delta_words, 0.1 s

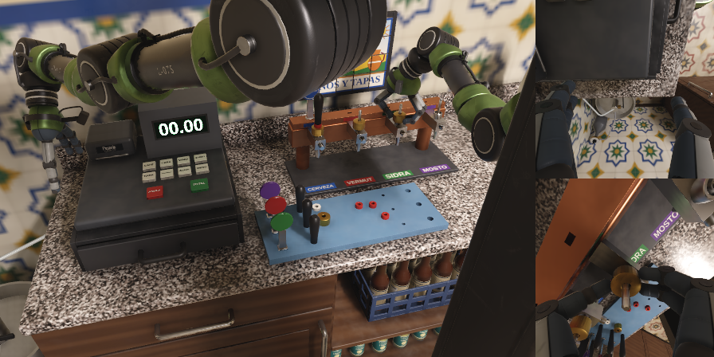R 345 611 1066, 1 100 -1, 84 -2 -55, 31, tips 0 -23 127, 12 25 130, -12 24 130. L -478 537 784, 0 100 0, 9 0 -100, 126, tips 0 75 145, 12 -74 147, -12 -74 147. Base. Camera 1687, -2 60 80, 100 4 0

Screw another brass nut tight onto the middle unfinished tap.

R up 1 away 1 ccw 39 tipleft 1 close 1t500500500i500500500m500500500 L away 1 B500500500
